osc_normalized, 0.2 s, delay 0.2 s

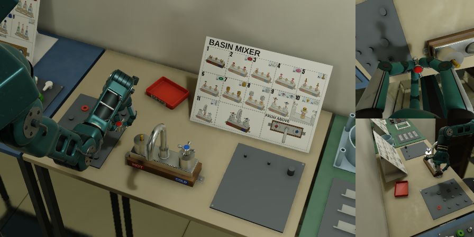R 544 150 120, -1 0 -100, -57 -82 1, 17, tips 0 -11 147, 17 10 151, -17 10 151. Base. Camera -327 -645 1383, 57 37 -73, 55 -84 0

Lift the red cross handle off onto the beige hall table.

[0.001, 0.077, -0.171, 0.000, 0.000, 0.000, 0.98, 0.000, 0.000, 0.000, 0.000, 0.000, 0.000, 0.000, 0.000, 0.000, 0.000, 0.000, 0.000]
